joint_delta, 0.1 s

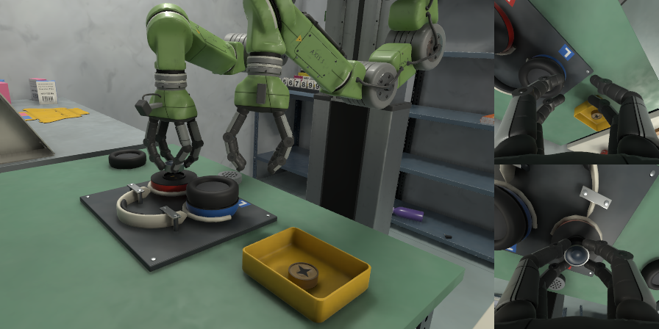R joints -23 6 68 31 132 132 -138, 537 -4 921, 0 0 -100, 39 -92 0, 16, tips 19 -16 146, 18 17 146, -18 19 146, -18 -18 146. L joints -6 -24 74 71 111 152 75, 475 177 956, 12 7 -99, -70 71 -3, 38, tips 18 27 147, 18 -27 147, -18 -27 147, -18 27 146. Torso joints 726. Base. Camera 886 617 1152, -63 -71 -32, -76 65 3

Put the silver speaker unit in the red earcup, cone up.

R501506492507496507495485t499505498i501492498m501492497r501508498 L500497516491492509491501t500500500i500500500m500500499r500500500 T494 B500500500
